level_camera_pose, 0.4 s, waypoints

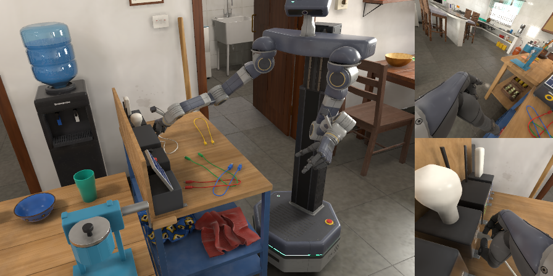R -333 776 1533, -49 86 -14, -29 0 96, 0, tips 15 35 106, 18 56 108, 6 45 63, -11 44 55, -22 42 51. L 318 666 1039, -82 57 3, 4 0 100, 71, tips 15 12 123, 15 -104 124, 6 -44 75, -10 -40 69, -21 -39 61. Base. Camera 815, -3 46 89, 100 6 0
R417694633451586486471500596000t500500500i500500500m500500500r500500500l500500500 L580667510418557503504500600071t500500500i500500500m500500500r500500500l500500500 B500500500

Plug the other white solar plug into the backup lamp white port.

R417694633451586485471500596003t500497500i500502500r501500500 L580667510418558503504500600047t500480502i500514501r500500498l500499499
